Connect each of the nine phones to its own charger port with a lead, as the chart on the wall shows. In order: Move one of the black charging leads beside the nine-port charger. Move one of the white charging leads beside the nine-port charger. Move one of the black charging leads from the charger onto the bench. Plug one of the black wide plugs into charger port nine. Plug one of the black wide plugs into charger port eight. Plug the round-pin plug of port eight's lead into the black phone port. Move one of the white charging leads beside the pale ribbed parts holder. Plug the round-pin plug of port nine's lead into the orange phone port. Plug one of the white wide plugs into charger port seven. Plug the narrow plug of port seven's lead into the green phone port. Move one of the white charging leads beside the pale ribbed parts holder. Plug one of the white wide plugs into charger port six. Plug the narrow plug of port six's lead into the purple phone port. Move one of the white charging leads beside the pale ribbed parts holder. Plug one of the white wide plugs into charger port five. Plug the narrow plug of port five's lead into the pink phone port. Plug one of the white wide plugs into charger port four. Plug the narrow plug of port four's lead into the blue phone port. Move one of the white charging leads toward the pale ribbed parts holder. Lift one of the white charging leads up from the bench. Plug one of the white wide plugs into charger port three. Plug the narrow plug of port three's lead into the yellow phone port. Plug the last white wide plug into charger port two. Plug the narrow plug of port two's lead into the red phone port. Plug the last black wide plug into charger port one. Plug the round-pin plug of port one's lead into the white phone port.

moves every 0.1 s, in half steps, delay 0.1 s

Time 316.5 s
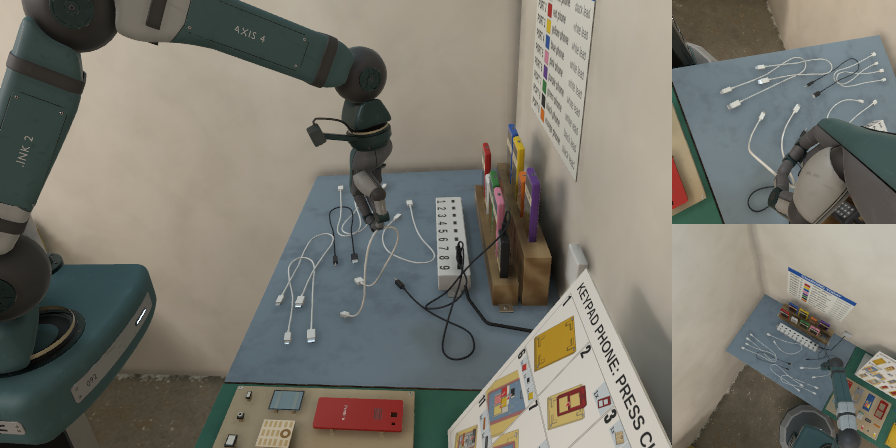C528 R511602430523580445482559578000t518538607i520550607m506545563e431509408

R516566435500516500500
R516570440501514498500
R512574444501512498500
R512574451500510500500
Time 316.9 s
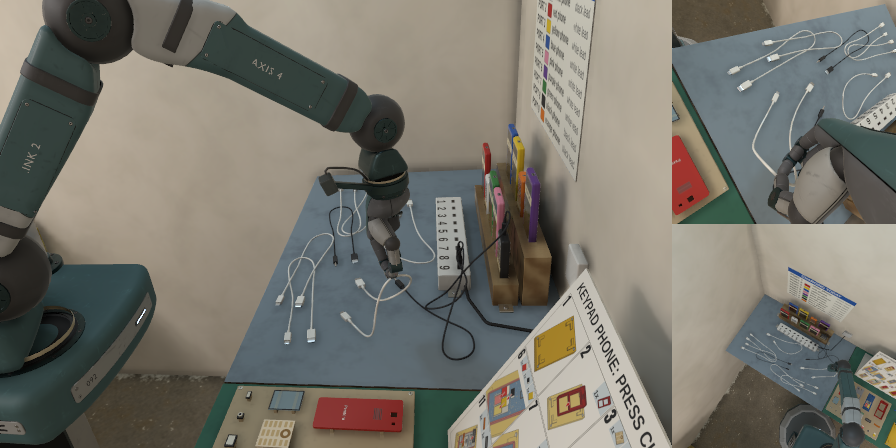C528 R514617415517580442492559580000t518538607i520550607m506545563e437513404

R510574454500510500500
R510574461501508498500
R508572464501508498500
R507564473500506500500
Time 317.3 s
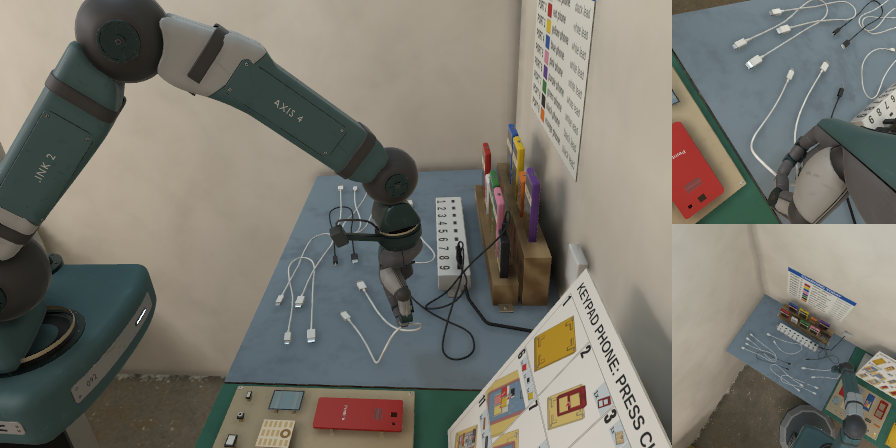C528 R516633407513580441497559580000t518538607i520550607m506545563e445518402

R507556479500504500500
R504550484501504498500
R503546486
R503544486500502500500
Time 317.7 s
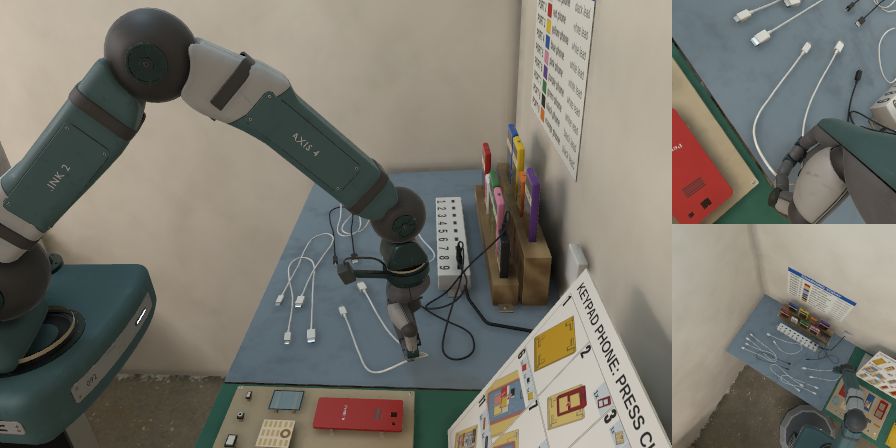C528 R517644402510580441501559580000t518538607i520550607m506545563e451524401

R503540488500502500500
R500526494
R499510497
hold
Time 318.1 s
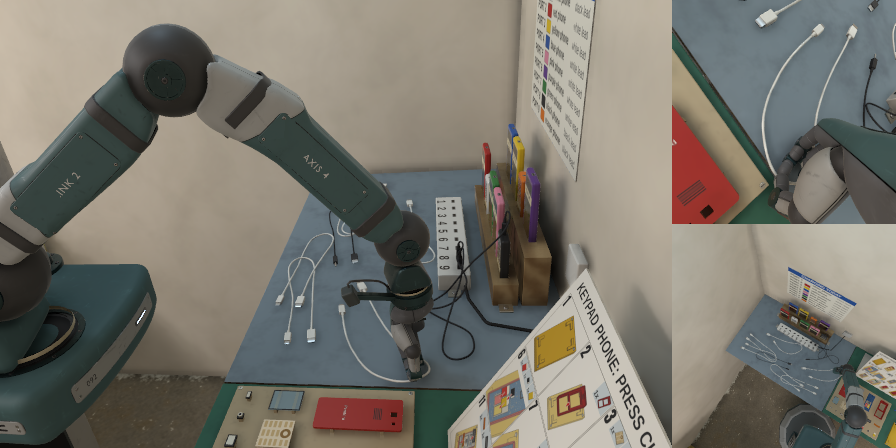C528 R518651400510580441501559580000t518538607i520550607m506545563e455528400

hold
Rt500505497i500497498m500500501
Rt500500499i499504500m500499505
Rt500493500i499511501m500499506
Rt500490501i498513501m500499509
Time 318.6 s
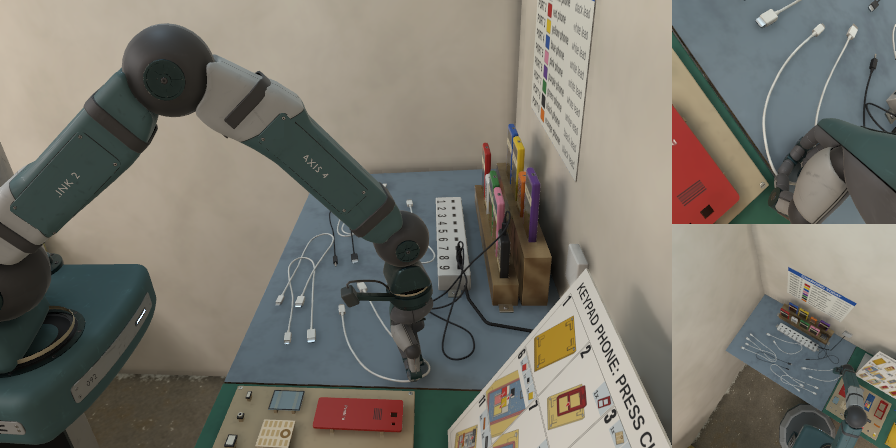C528 R518651400510580441501559580000t518538606i519552607m506544565e455528400

Rt500491502i498514502
Rt500496500i498513502m500500505
Ri498513502
Ri498512503
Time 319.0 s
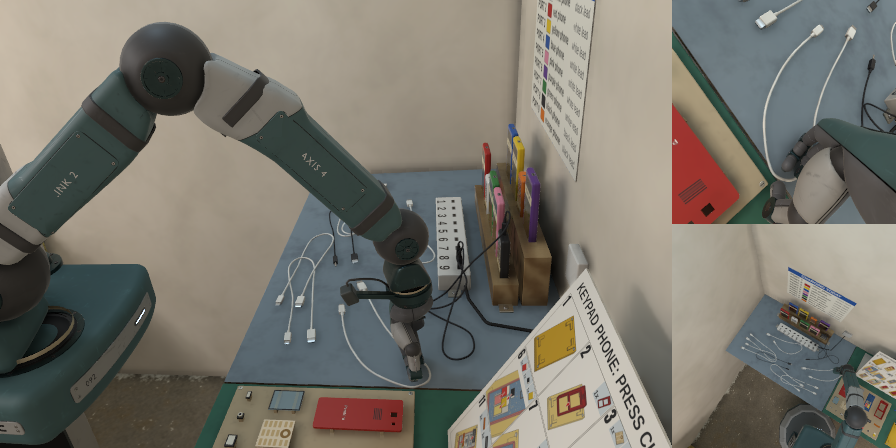C528 R518650400510580441502559581007t518529607i518560605m506543573e455528400

R500502500i498512503
R500494500i498512504
R501484498
R499472497
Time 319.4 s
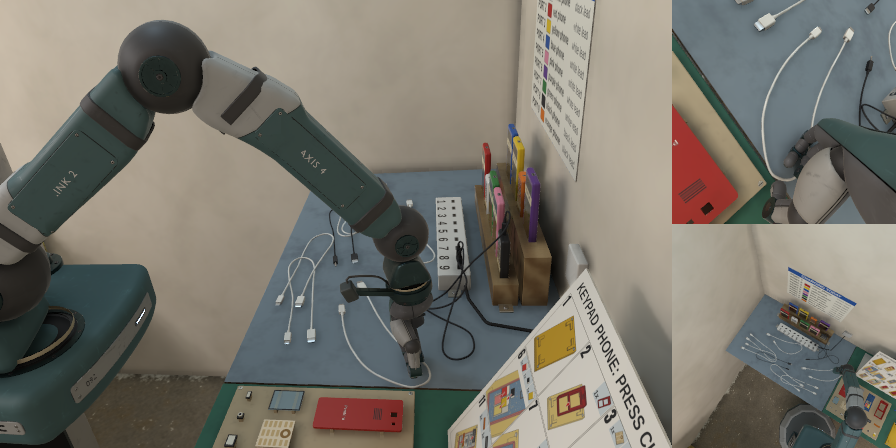C528 R518649401510580441502559580012t518529607i517569608m506543574e454527400

R500460504501504498500i500498501
R499456517502512494500i501493499
R500466537506526490500i501492499
R500486558511540485500
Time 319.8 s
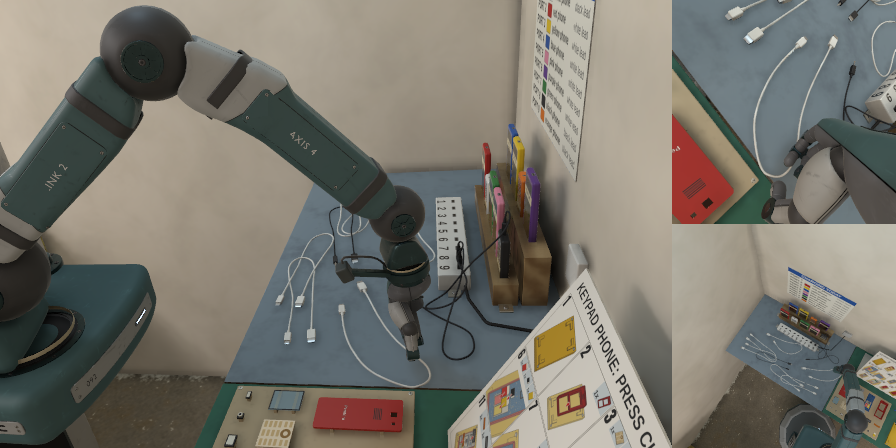C528 R518641403509580441508558581012t518529606i517568609m506543574e451523400

R500500574516550483500
R500506584521556481500i500499499
R498506588525558480500
R498506588529558482500
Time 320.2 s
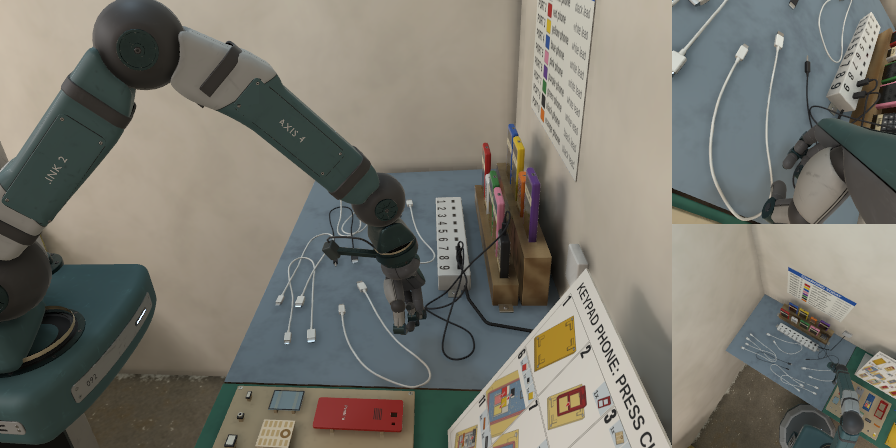C528 R518641418499586450544546577009t518530607i517565608m506543574e447521405

R498506588532558485500
R498506588534556486500
R497506587538554487500
R497506587539554488500
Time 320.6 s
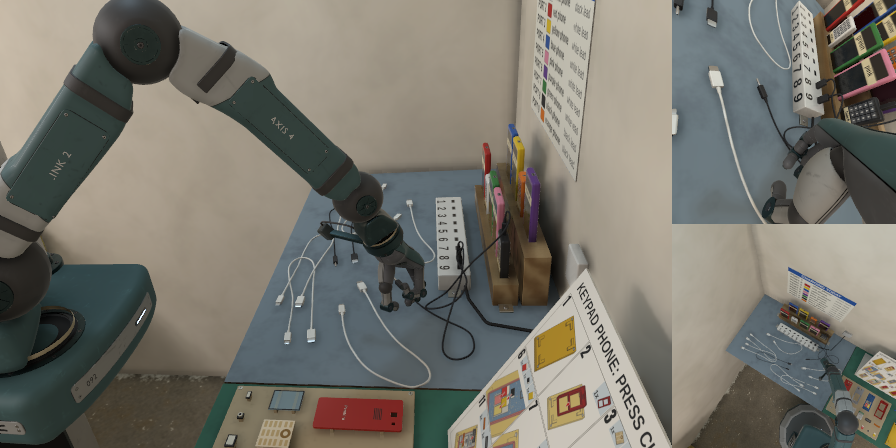C528 R517643436492596472576524560009t518529607i518565608m506543574e445521410

R495506585543550490500
R495506580542546491500
R495506569539538494500
R497506555531530498500
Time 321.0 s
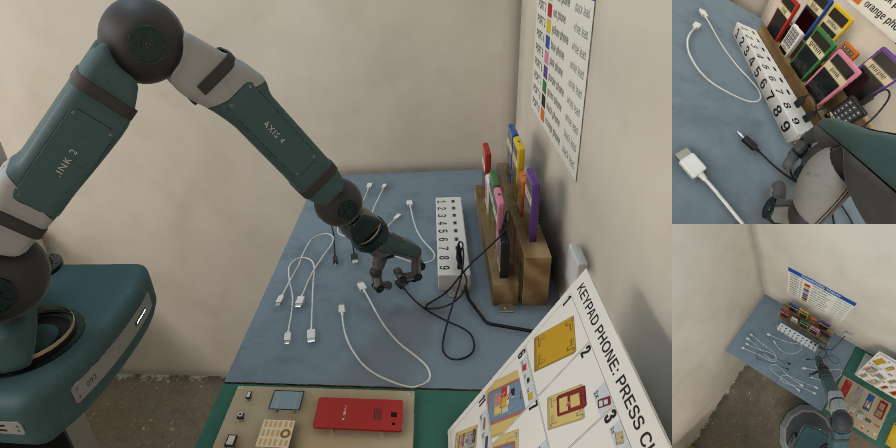C528 R517644454494600503594504534009t518529607i518565608m506543574e444522416

R497504538522520498500
hold
hold
hold
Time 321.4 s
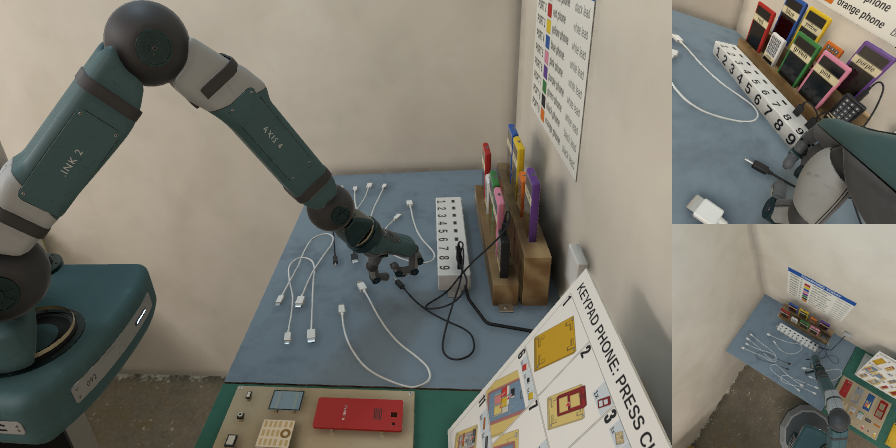C528 R517645461496599517597500523009t518529606i518565608m506543574e444523419

R507512514500498500500
R515522526
R517528527499498502500
R511526520500498500500
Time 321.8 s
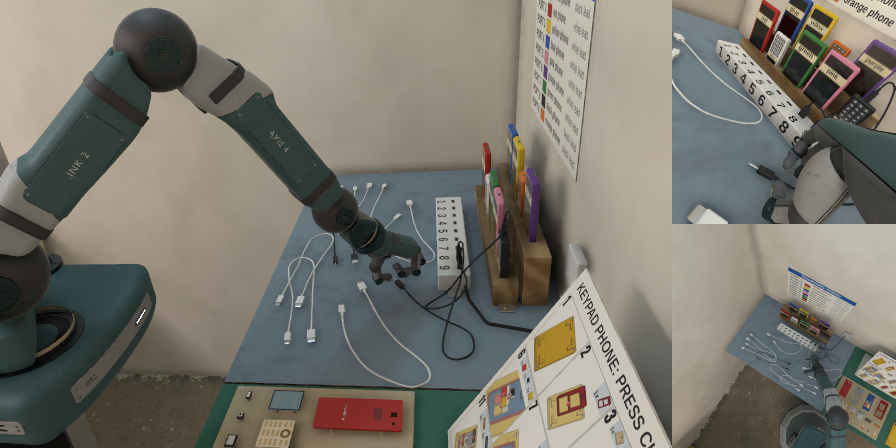C528 R519648464496598517597500524009t518529606i518565608m506543574e446525420

R506522511500498500500
R502522505
R501520503
R500518500
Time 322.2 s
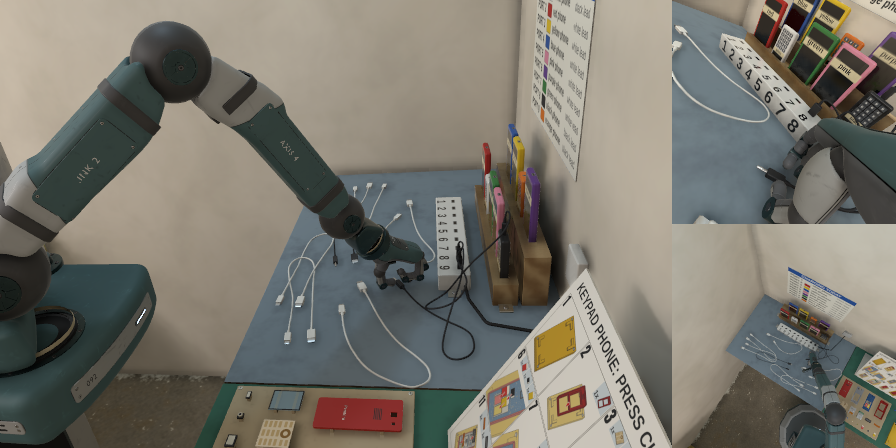C528 R520653466495599516597501525009t518529607i518565608m506543574e449530423

R500510500
hold
hold
Rt500504500i501495500
hold
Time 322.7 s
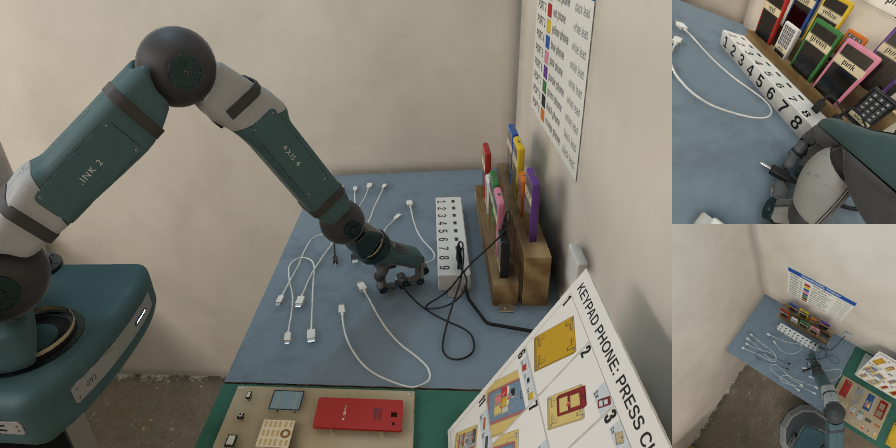C528 R520654466495599517597500525009t518529606i518565608m506543574e450531423

Rt500504500
Rt500503500i500495500
hold
Rt500498500i499500500
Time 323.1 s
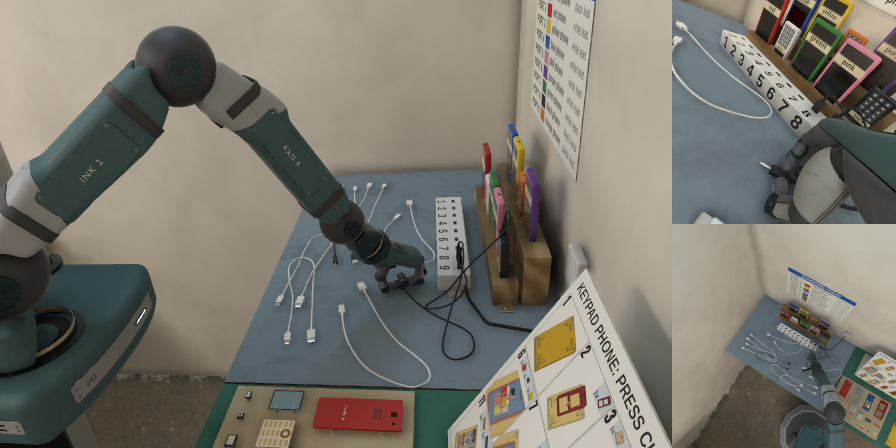C528 R520654466495599517597500525002t518534606i518558608m507543574e450531423

Rt500500499i500498499m500500499
Rt500504497i501495497m500500497
Rt501508496i502492496
Rm500500497
R500496500t501507497i501492496m500500497
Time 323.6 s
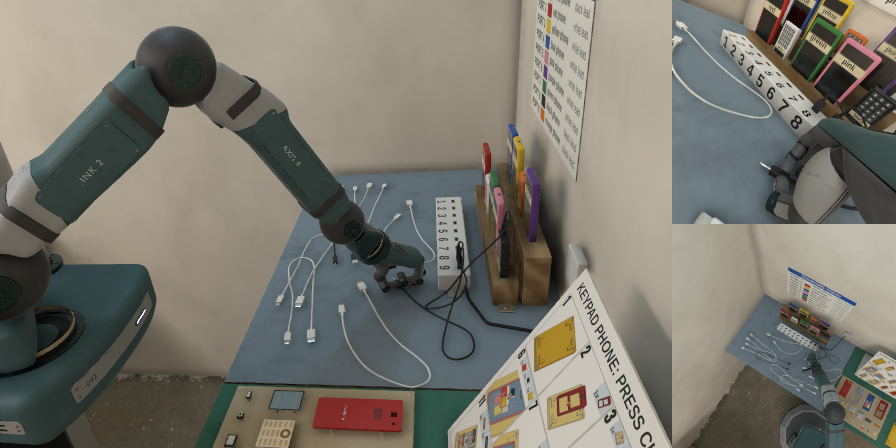C528 R520655466495599517597500525000t518535605i519556607m507544571e450531423

R500488500m500500497
R500480500t500508497m500500497
R500474500t500506498i501493497m500500497
R500468500t500504499i501496498m500500497
